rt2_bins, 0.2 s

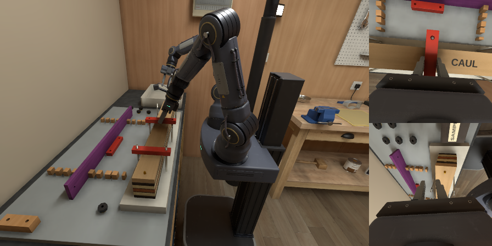R 417 -378 251, 24 40 -89, -97 0 -26, 27. L 386 0 188, 41 0 -91, 0 -100 0, 30. Base. Camera 255 778 590, 2 -88 -47, -100 -4 4

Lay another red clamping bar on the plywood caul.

0 128 128 128 128 128 128 193 128 128 119 128 128 128 255 128 128 128
